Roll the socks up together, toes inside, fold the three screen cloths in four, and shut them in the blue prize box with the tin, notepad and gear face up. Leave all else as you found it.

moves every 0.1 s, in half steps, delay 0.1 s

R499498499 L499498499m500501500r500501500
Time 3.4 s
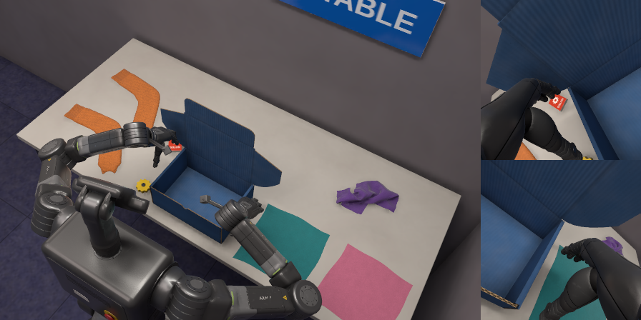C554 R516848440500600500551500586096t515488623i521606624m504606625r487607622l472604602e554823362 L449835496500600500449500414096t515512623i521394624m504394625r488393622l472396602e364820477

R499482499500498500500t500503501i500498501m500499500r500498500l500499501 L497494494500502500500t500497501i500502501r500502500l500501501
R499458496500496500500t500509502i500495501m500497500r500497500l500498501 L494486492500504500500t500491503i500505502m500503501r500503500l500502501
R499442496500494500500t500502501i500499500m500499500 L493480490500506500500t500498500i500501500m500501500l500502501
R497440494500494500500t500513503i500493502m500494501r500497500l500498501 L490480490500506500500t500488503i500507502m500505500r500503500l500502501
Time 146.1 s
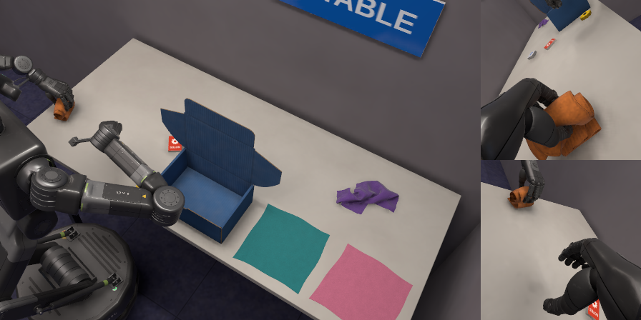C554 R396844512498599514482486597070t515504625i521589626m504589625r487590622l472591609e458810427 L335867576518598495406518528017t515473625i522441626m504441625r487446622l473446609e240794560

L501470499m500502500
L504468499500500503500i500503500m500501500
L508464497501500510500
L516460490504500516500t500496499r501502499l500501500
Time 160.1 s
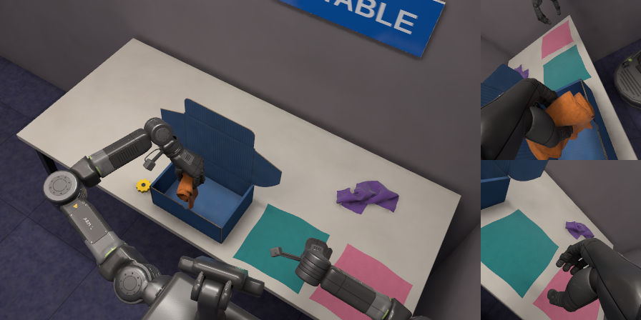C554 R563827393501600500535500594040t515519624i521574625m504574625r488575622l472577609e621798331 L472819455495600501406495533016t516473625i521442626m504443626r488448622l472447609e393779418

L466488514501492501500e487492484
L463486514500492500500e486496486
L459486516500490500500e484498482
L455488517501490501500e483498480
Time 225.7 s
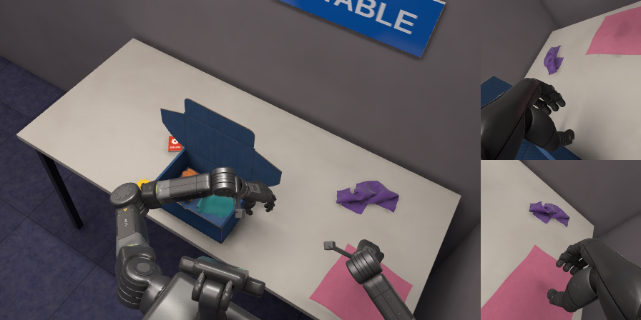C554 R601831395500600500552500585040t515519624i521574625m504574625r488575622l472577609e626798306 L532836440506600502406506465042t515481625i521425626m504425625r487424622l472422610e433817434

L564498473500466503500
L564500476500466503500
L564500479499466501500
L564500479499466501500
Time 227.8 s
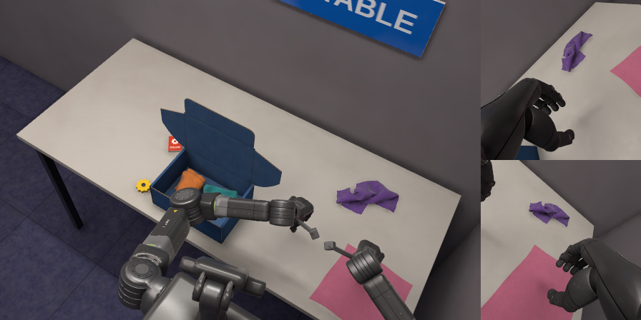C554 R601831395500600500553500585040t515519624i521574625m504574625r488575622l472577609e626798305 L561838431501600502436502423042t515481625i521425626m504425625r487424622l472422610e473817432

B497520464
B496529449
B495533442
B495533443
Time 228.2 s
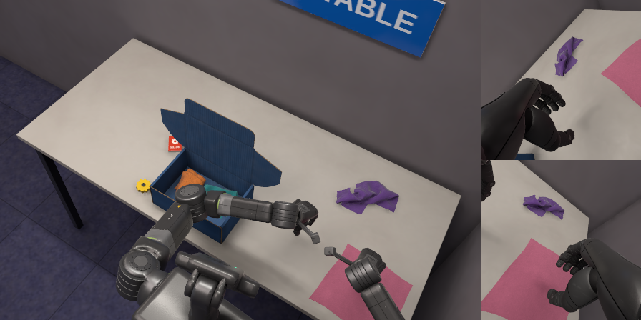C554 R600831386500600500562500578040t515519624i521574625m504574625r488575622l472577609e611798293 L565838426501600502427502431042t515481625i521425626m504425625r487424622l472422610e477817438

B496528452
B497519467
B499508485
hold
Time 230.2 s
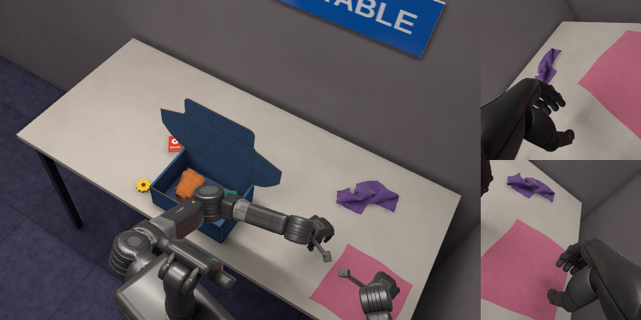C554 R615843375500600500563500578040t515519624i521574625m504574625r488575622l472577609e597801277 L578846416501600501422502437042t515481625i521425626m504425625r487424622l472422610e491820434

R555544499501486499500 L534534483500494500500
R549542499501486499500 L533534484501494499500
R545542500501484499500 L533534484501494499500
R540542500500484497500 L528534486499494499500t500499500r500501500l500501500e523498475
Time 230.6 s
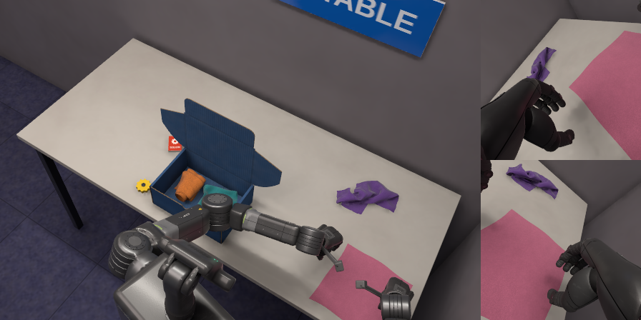C554 R627852375500600501554499584040t515519624i521574625m504574625r488575622l472577609e597804277 L586853413501600501425502434041t515481625i521426626m504425625r487424622l472422610e496822428

R533542501500486497500 L525536486499494499500e523488483
R528540503501488499500 L523536489e523484486
R523542506 L523538489e521486484
R521540504 L523540489e521484482
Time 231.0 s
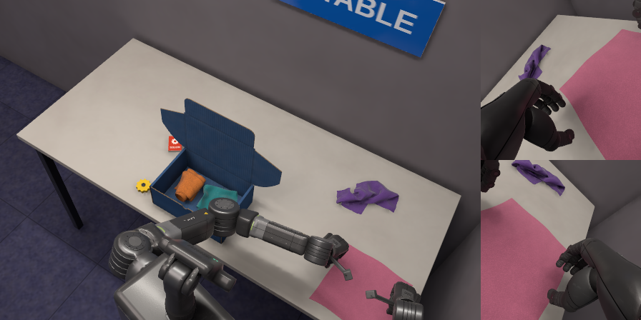C554 R634862375500600501545499589040t515519624i521574625m504574625r488575622l472577609e597807280 L592861410501600501427501432040t515481625i521426626m504425625r487425622l472423610e501819425

R517542506 L520544489500500500500e520486480
R514540503 L516538490e517492480
R508534503 L510534493
R504524501 L504526496
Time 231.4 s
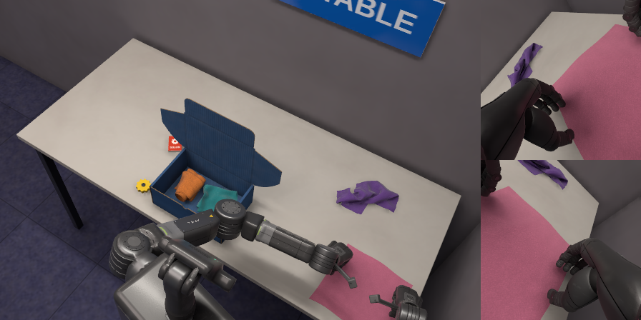C554 R638870376500600501545499589040t515519624i521574625m504574625r488575622l472577609e597810283 L596870408501600501427501432040t515481625i521426626m504425625r487425622l472423610e504818421

R500518500 L500518500
R497512500 L499512501
R497508500 L497508500
R497504500 L497504497
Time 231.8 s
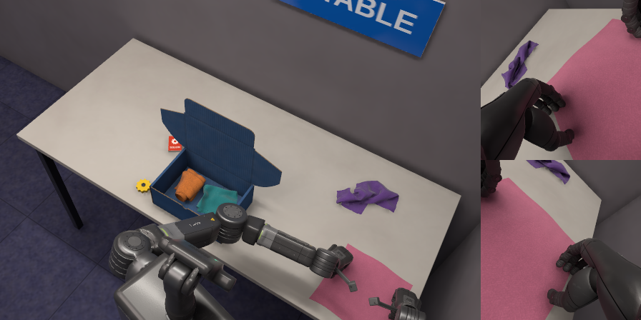C554 R638874376500600501545499589040t515519624i521574625m504574625r488575622l472577609e597812284 L597874408501600501427501432040t515481625i521426626m504425625r487425622l472423610e504819420

L497504500
Lt501501500
hold
hold
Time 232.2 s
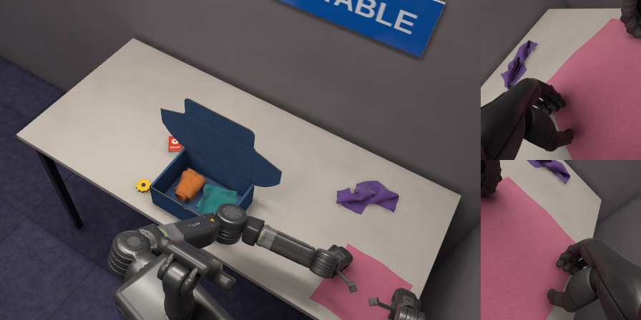C554 R638874376501600501545499589040t515519624i521574625m504574625r488575622l472577609e597812284 L597874407501600501427501432040t514480624i521426626m504425625r487425622l472423610e504819419

Rt500501500i500499500r500495500l500496500 Lt501499500i500501500r500505500l500504500
Rt501509499i500495499m500498500r500494500l500494500 Lt501488498i500507499m500503499r500506500l500506500
Rt500502500i500498500r500498500l501499500 Lt502476494i500513497m500506498
Rt500507500i500497500r500498500l501497500 Lt503470491i500516496m500509498r500503500l500503500
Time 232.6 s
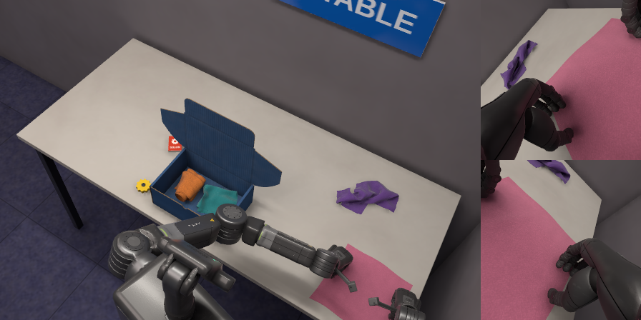C554 R638875376500600501545499589034t515523624i521571625m504573625r488570622l472572609e597812284 L597875407501600501427501432024t515470622i521432624m504429624r487431622l472428610e504820419

Rt501517496i500492498m500495499r500497500l500497500 L497500500t502482495i500510498r500504500l500504500
Rt502525493i499487497m501493498 Lt499519505i500491502m500497502r500497500l500497500
Rt501516496i500491498r500496500l500496500 Li500487503m500493503
Rt499484504i500508502m500503502r500504500l500504500 Lm500492503
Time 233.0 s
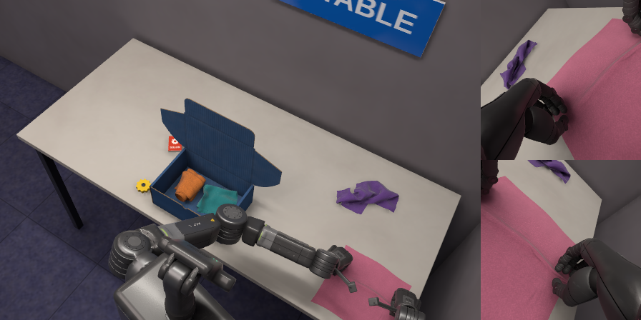C554 R638875377500600501545499589005t517544619i521560623m504567623r488567622l472569609e597812284 L597875407501600501427501432022t516469623i521433624m504431624r487430622l472427610e504820419

Rm499506503 Lt499510502i500493502m500494502
Rm499507503 Lt499507501
Rt499491501m500505501 Lt500507501i500499500
R499498501t499494500 L499498501t500508501
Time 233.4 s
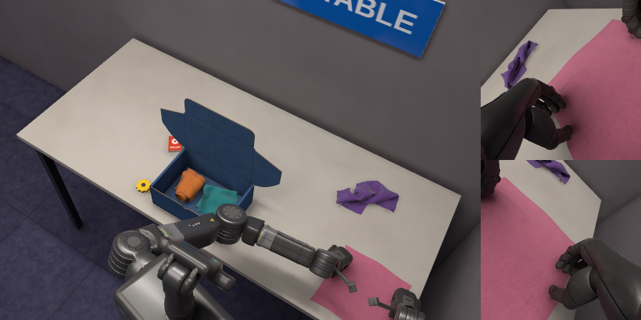C554 R638874377501600501545498589031t515525624i521571625m504571626r488572622l472574609e597812284 L597874407501600501427502432034t515477624i521428626m504428626r487428622l472426610e504820419

Rt499494500
Rt500494501
Rt500496501 Li500501500
Lt500502500
Lt500501500m499499500
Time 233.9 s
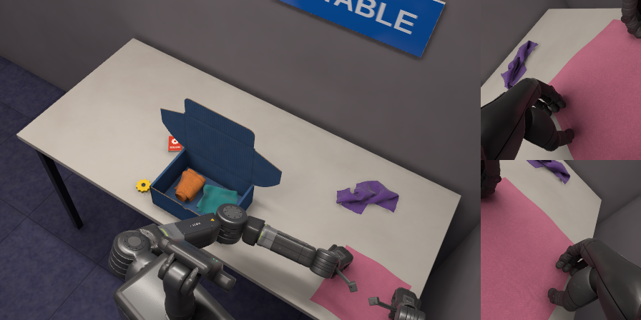C554 R638874377500600501545499589037t515520624i521571625m504574626r488572622l472574609e597812284 L597874408501600501427501432038t515481625i521429625m504427626r487428622l472426610e504819419

Rt500499500m499500500 Lt500499500i500501500m499501500r500502500l500501500
R497500497501500499500m500499500 L496500499t500494500i500505500m500506500r500505500l500504500
R496502496i500501500r500501500l500501500 L496502496501500499500t500498500i500499500m500500499r500499500l500499500
R496502493501500499500 L496504496r500497500
R496504496501500499500 L494504497501500499500
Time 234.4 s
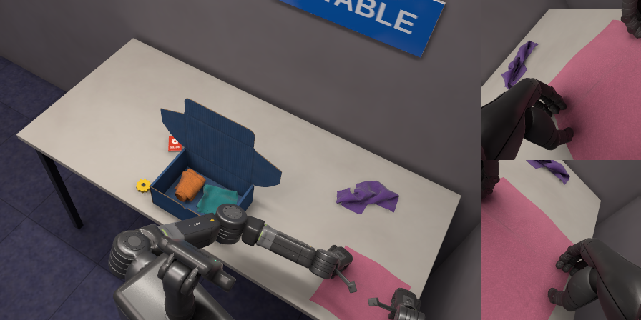C554 R638874376501600502545498589036t515521624i521572625m504573626r488572622l472574609e596812283 L597874407501600501427502432034t514477624i521429625m504428625r487429622l472426610e504820419

R497504497t500498501 L496506499
Lt501502500
Rt500499500i500499500m500498499r500498500l500499500 L497504500501500499500t501500500i500501500r500502500
Rt500502500r500495500l500495500 Lt501499500r500504500l500504500
Rt501509498i500496499m500497499r500494500l500494500 Lt501489498i500506499m501502500r500505500l500505500
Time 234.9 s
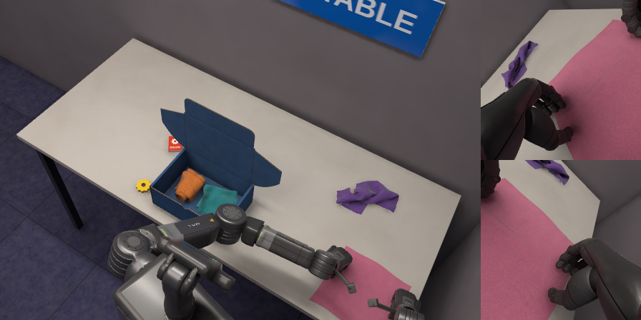C554 R638874376501600502545497589035t515522624i521572625m504572625r488571622l472574609e596812283 L597874407502600502427503432034t515477624i521428625m504427625r487429622l472426610e504820420

Rt501517496i500492498m500496499 Lt502480495i500510498m501505499
Rt502523494i500489498m500494499 Lt503474492i499513496m500507498
Rt502519494i500490498m500494499r500498500l500498500 Lt503478492i499512496m500508498r500503500l500503500
Rt502517494i500490498m500493499r500497500l500497500 Lt501489496i500508498r500504500l500504500
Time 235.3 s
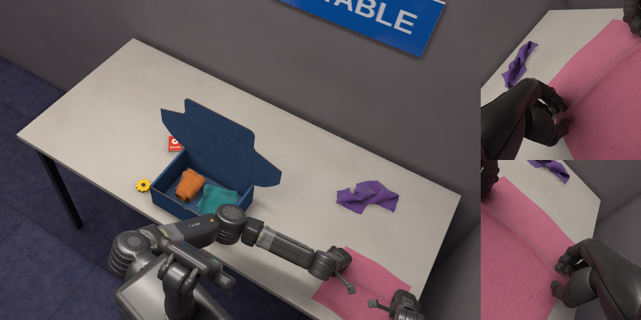C554 R638875376501600502545497589008t516541620i521562623m504566624r488566622l472568609e596812283 L597875407502600502427503432004t517455618i520440623m504433623r487433622l472430610e504820419

Rt500506498r500496500l501495500 Lt500498500i500504500m500502501r500504500l500504500
Rt499498502i500497500m500497501r500495500l501495500 Lt500503502i500502501r500503500l501504500
Rt499495503i500499500m500499501r500496500l500496500 Lt499505503i500501501r500503500l501504500
Rt499494503m500501501r500498500l500499500 Lt499506503m500500501r500503500
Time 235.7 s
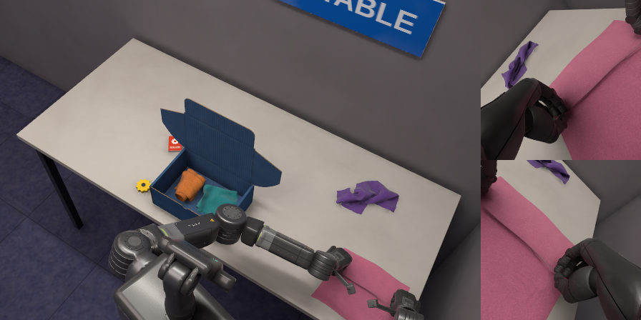C554 R638875376501600503545497589000t517546619i521559624m504561624r488561622l473563610e596812283 L597875407502600502427503432002t517456620i521440624m504437624r487438622l472436610e503820420

Rt499487505i500505502m500502502r500502500l500502500 Lr500503500l500502500
Ri500504502 Lt500497499i500503499m500502500l500502500
Rt499493503i500504502r500499500l500499500 Lt499507502i500497501m500499501r501500500l500500499
Rt499498501i500501500r500497500l500497500 Lt499506502i500499501m500503501r500499500
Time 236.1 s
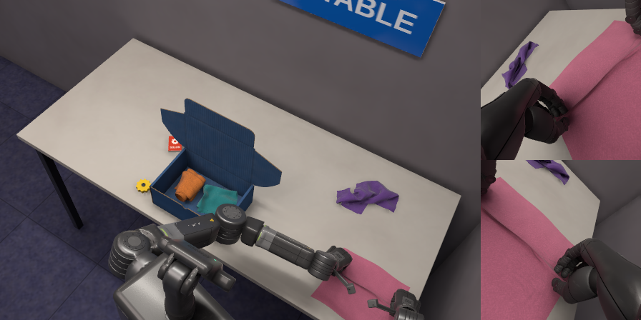C554 R638875376502600503545497589011t516537623i521562625m504562625r488562622l473564610e596812283 L597875407502600502427503432004t516459622i521442624m504438624r487441622l473439610e503820420

Rt501510497i500494498m500497499r500495500l500495500 L499500499i500496501m500498501r500501500l500501500
Rt502519492i499488496m500494497 Lt501491498i500504499m500501500
Rt502518493m500494498 Lt503480492i500511496m500504498r500502500
Rt501510496i499494498 L497502500t503477490i500513496m500506498l500501500
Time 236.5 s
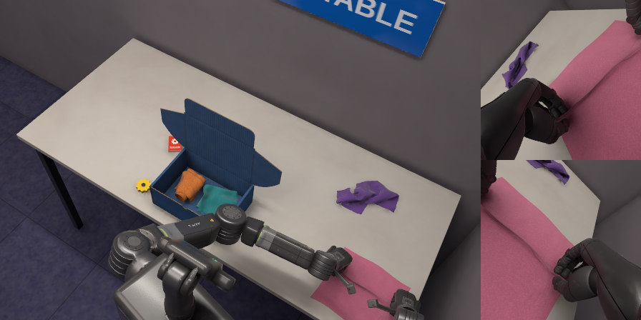C554 R638875376501600502545497589000t516545621i521558624m504558623r488557622l472559610e596812283 L597875407502600502427503432003t515458622i521442624m504439624r487441622l473440609e504820419

Rt502515493i500491497m500497499 Lt503480490i499512496m500506498r500502500l500501500
Rt503519490i500488496m500496498r500499500l500499500
Rt503520490 Lt502479490i499513495m500505499l500502500
Rm500496499r500499500 Lr500501500
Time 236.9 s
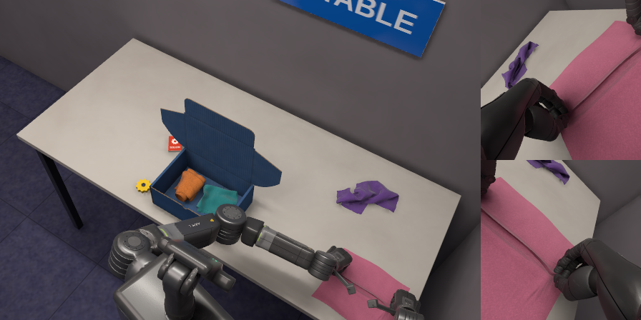C554 R638875376501600503545497589000t516546621i522558624m504556623r488556622l472558610e596812283 L597875407503600502427503432000t516456622i520442624m504442624r487444622l473441609e504820419

Ri499487495r500499500l500499500 Li500514495r500501500l500502500
Rt503519490m501495498r500498500l500498500 Lt503478489i500515495m501505498r500502500
Ri498486495 Ll500501500
Rt503519490 Lm500505498l500501500
Li498515494m500505498r500501500
Rt503520490m500495498 Lt502477488l500501500
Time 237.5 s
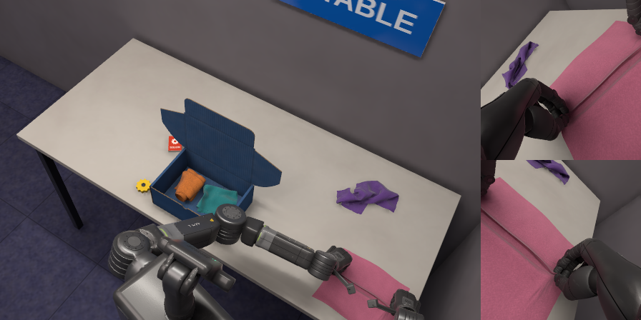C554 R638875376501600503545497589000t515546621i521558624m505555623r488554622l472556609e596812283 L597875407503600502427504432000t517456622i522442625m504445623r487446622l472444609e503820420

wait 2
R499492499r500499500 L497494500499500501500
R499484499l500499500 L497484500i498516494
R499474501i500485494 L499474501e506482506
R497468500 L497470500e506474508
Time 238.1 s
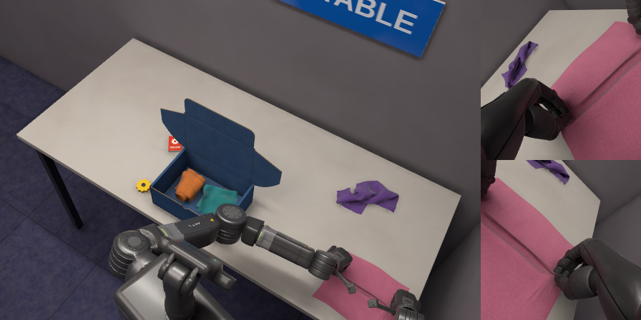C554 R638873376501600502545497589000t515547621i520558625m504555624r488553622l472555610e596811282 L597873407502600502427502432000t516455622i521442625m504445623r487446622l472444609e504819420

R497464500 L497466500m500504498r500501500e507468510
R497462500t503520490m500494498 L497464500499500501500e506472508
R497460500499500501500 L496460501e504476507
R497458500 L497460500
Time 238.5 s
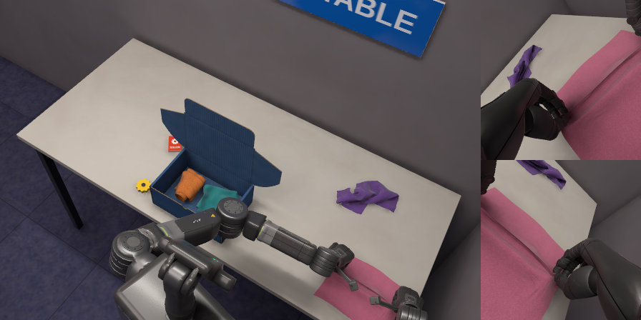C554 R638867376501600502545497589000t515548621i522558625m504556624r488553622l472555609e597809281 L597867407501600501427502432000t516455622i520442625m504445623r487447622l472444609e505813423

R497454500i498485494 L497456500
R497454497t503520489m501493497r500499500 L496454499e506468508
R497450497l500499500 L496448499e506454511
R496450499 L496450499e506460508
